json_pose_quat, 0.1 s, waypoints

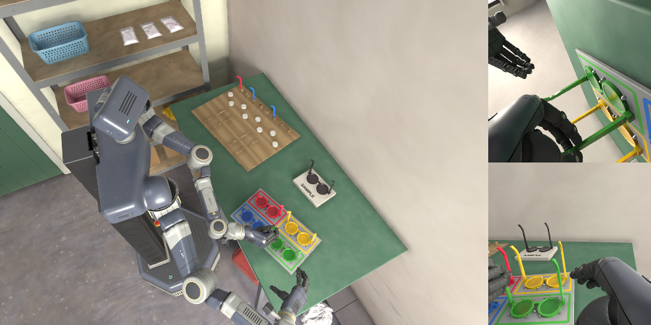R 412 -558 117, 8 75 -66, 96 12 24, 96, tips 15 -12 123, 21 106 124, 4 106 125, -13 107 122, -28 104 102. L 451 -364 102, 93 26 -25, -24 97 9, 2, tips 15 -36 124, 23 -55 125, 7 -52 126, -10 -41 63, -22 -39 57. Base. Camera 176 -744 1274, 20 52 -83, 93 -36 0
{"right": {"position": [0.412, -0.558, 0.117], "rotation": [0.223, -0.566, -0.713, -0.348], "gripper": 0.096, "thumb": [0.015, -0.012, 0.123], "index": [0.021, 0.106, 0.124], "middle": [0.004, 0.106, 0.125], "ring": [-0.013, 0.107, 0.122], "little": [-0.028, 0.104, 0.102]}, "left": {"position": [0.451, -0.364, 0.102], "rotation": [0.603, -0.069, 0.787, 0.111], "gripper": 0.002, "thumb": [0.015, -0.036, 0.124], "index": [0.023, -0.055, 0.125], "middle": [0.007, -0.052, 0.126], "ring": [-0.010, -0.041, 0.063], "little": [-0.022, -0.039, 0.057]}, "base": [0.000, 0.000, 0.000]}

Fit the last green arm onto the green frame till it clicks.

{"right": {"position": [0.411, -0.558, 0.117], "rotation": [0.224, -0.563, -0.715, -0.349]}, "left": {"position": [0.451, -0.362, 0.101], "rotation": [0.609, -0.107, 0.781, 0.087], "gripper": 0.000, "thumb": [0.022, -0.083, 0.094], "index": [0.018, -0.032, 0.114], "middle": [0.004, -0.028, 0.109], "ring": [-0.010, -0.041, 0.059], "little": [-0.020, -0.040, 0.055]}, "base": [0.000, -0.001, 0.000]}
